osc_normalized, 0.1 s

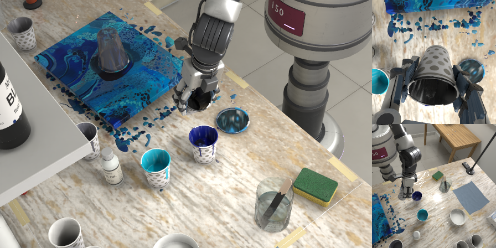R 569 101 159, 9 -24 -97, -98 16 -13, 63. Camera 1056 825 1133, -34 -54 -77, -80 60 -6

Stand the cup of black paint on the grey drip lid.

[-0.035, 0.006, -0.012, 0.060, -0.031, -0.097, 0.03]
